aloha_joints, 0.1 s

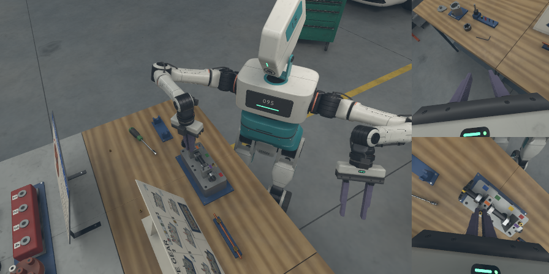R joints 116 54 -98 109 -71 99 -119, 413 -252 134, 0 0 -100, 11 99 0, 9. L joints 123 76 -98 118 -102 91 50, 485 399 192, 54 19 -82, 21 -97 -10, 50. Torso joints 313. Base. Camera 1046 185 1025, -59 -33 -73, -44 90 -5
[2.150, 1.320, -1.703, 2.062, -1.776, 1.587, 0.873, 0.39, 2.033, 0.949, -1.703, 1.895, -1.236, 1.721, -2.079, 0.07, 0.313, 0.000, 0.000, 0.000]

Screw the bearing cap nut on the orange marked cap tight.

[2.150, 1.319, -1.703, 2.062, -1.776, 1.587, 0.874, 0.39, 2.039, 0.951, -1.711, 1.894, -1.234, 1.718, -1.884, 0.00, 0.313, 0.000, 0.000, 0.000]
